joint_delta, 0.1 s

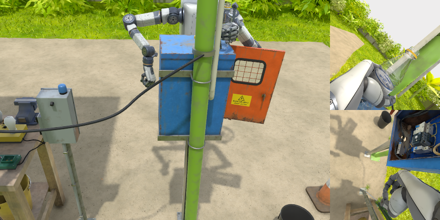R joints -15 82 -13 119 58 -59 -25, 305 -366 1177, -8 -56 -82, 51 69 -52, 0, tips 17 40 106, 20 51 107, 7 43 68, -10 41 61, -21 40 55. L joints 58 24 -38 111 14 -51 121, 565 -10 1616, 47 -88 0, -87 -47 -14, 41, tips 15 -6 124, 21 -70 126, 4 -54 125, -13 -55 122, -28 -90 109. Torso joints 937. Camera 1777 -324 2029, -82 5 -57, 4 100 3

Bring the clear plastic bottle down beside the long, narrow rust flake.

R500500500500500500500501t500502499i500499499m500500501r500499500l500500501 L500500500500500500500478t501482499i500509498m500503498r500499500l500502501
